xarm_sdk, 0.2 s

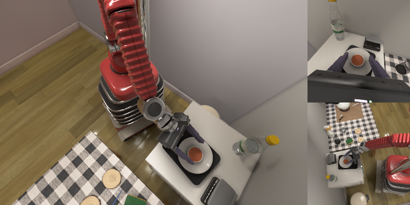R 6 663 91, -34 70 -63, 90 44 1, 83. Camera 194 638 685, -24 -37 -90, -85 53 1
arm.set_servo_cartesian([6.1, 663.0, 91.2, 179.3, -50.8, 116.6])
arm.set_gripper_position(552)

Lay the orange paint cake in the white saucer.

arm.set_servo_cartesian([18.0, 637.1, 124.2, 179.4, -50.7, 116.5])
arm.set_gripper_position(787)
